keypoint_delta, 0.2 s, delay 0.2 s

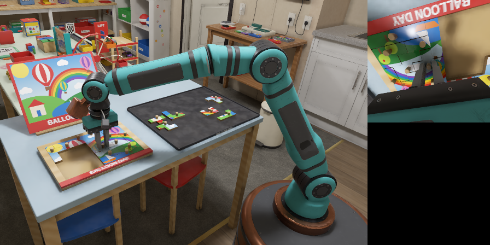R -259 607 853, 0 100 -1, -77 0 -63, 18. Camera 1422, 3 50 86, 100 -6 0

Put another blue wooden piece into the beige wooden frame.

R531458524503500502496500496
